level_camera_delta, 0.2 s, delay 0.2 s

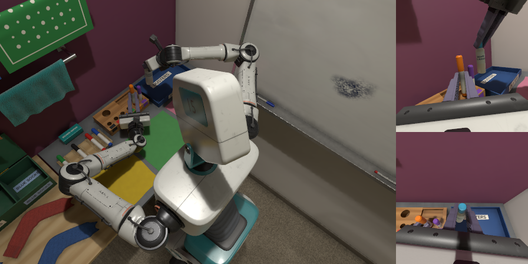R -164 844 883, -48 71 51, 73 0 68, 23. L -228 932 764, -20 1 98, 98 0 20, 17. Base. Camera 1799, 7 85 53, 100 -8 0

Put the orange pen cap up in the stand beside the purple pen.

R500500500500500500477 L500510500500500500483 B500500500
